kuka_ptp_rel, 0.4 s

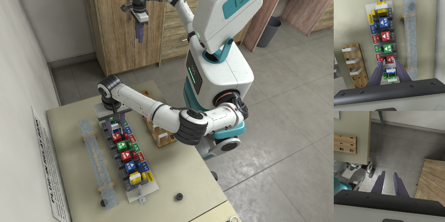R joints 150 79 -122 115 -69 110 22, 334 -390 192, 0 0 -100, 25 -97 0, 31. L joints 123 27 -118 84 -60 83 -27, 506 158 145, 0 0 -100, 97 26 0, 43. Torso joints 216. Base. Camera 478 678 952, -20 -57 -80, -97 21 10

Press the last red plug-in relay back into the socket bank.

L: PTP_REL {A1 -0.80, A2 0.18, A3 -0.25, A4 0.84, A5 -0.81, A6 -1.56, A7 1.05}
L: GRIP(32.7)
